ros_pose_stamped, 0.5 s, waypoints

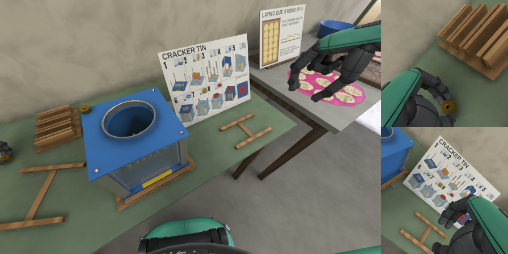R 364 -290 301, 0 0 -100, 88 48 0, 31, tips 15 24 124, 23 70 125, 7 70 125, -10 40 66, -22 39 59. L 442 610 20, 1 0 -100, -99 -15 0, 19, tips 15 -29 124, 23 -63 125, 7 -63 125, -10 -40 59, -21 -40 54. Base. Head -7 42. Camera 152 -10 475, 62 -9 -78, -12 -99 2
right_pose: {position: {x: 0.3635, y: -0.2902, z: 0.3007}, orientation: {x: -0.510, y: -0.860, z: -0.002, w: 0.001}}
right_gripper: {position: 0.0307}
right_thumb: {thumb_x: 0.0151, thumb_y: 0.0243, thumb_z: 0.1244}
right_index: {index_x: 0.0235, index_y: 0.0700, index_z: 0.1251}
right_middle: {middle_x: 0.0065, middle_y: 0.0699, middle_z: 0.1253}
right_ring: {ring_x: -0.0099, ring_y: 0.0399, ring_z: 0.0659}
right_little: {little_x: -0.0218, little_y: 0.0388, little_z: 0.0591}
left_pose: {position: {x: 0.4424, y: 0.6102, z: 0.0197}, orientation: {x: -0.758, y: 0.652, z: -0.003, w: 0.001}}
left_gripper: {position: 0.0195}
left_thumb: {thumb_x: 0.0152, thumb_y: -0.0286, thumb_z: 0.1240}
left_index: {index_x: 0.0235, index_y: -0.0633, index_z: 0.1254}
left_middle: {middle_x: 0.0065, middle_y: -0.0628, middle_z: 0.1255}
left_ring: {ring_x: -0.0096, ring_y: -0.0401, ring_z: 0.0588}
left_little: {little_x: -0.0210, little_y: -0.0396, little_z: 0.0536}
base: {forward: 0.0000, left: 0.0000, turn_left: 0.000}
head: {pan: -0.122, tilt: 0.737}

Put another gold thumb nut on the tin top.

right_pose: {position: {x: 0.3634, y: -0.2904, z: 0.3007}, orientation: {x: -0.510, y: -0.860, z: -0.002, w: 0.001}}
right_thumb: {thumb_x: 0.0152, thumb_y: 0.0242, thumb_z: 0.1244}
right_ring: {ring_x: -0.0099, ring_y: 0.0399, ring_z: 0.0661}
right_little: {little_x: -0.0213, little_y: 0.0389, little_z: 0.0586}
left_pose: {position: {x: 0.4426, y: 0.6093, z: 0.1195}, orientation: {x: -0.758, y: 0.652, z: -0.004, w: 0.001}}
left_gripper: {position: 0.0046}
left_thumb: {thumb_x: 0.0162, thumb_y: -0.0373, thumb_z: 0.1218}
left_index: {index_x: 0.0227, index_y: -0.0583, index_z: 0.1241}
left_middle: {middle_x: 0.0065, middle_y: -0.0578, middle_z: 0.1235}
left_ring: {ring_x: -0.0105, ring_y: -0.0419, ring_z: 0.0563}
left_little: {little_x: -0.0209, little_y: -0.0404, little_z: 0.0523}
base: {forward: -0.0002, left: 0.0000, turn_left: 0.000}
head: {pan: -0.122, tilt: 0.735}
